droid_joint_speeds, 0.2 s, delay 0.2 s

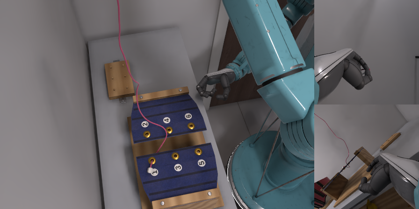R joints -22 28 -20 100 11 28 93, 350 -157 815, 45 89 0, 89 -45 0, 12, tips 18 28 107, 17 66 108, 6 44 74. L joints 106 -6 -68 75 164 62 11, 586 -138 1489, 45 -68 58, -84 -54 1, 0, tips 18 -39 107, 19 -49 108, 7 -45 63. Torso joints 303. Base. Camera 636 326 1674, -11 -51 -85, -97 25 -3

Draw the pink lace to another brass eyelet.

[0.00, 0.00, 0.00, -0.01, 0.00, 0.00, 0.00, 0.88, 0.000, 0.000, 0.000, 0.000, 0.000, 0.000, 0.000, 0.000, 0.000, -0.24, 0.21, -0.34, 0.27, -0.01, 0.09, 0.03, 0.99, 0.000, 0.000, 0.000, 0.000, 0.000, 0.000, 0.000, 0.000, 0.000, 0.001, 0.000, 0.000, 0.00]
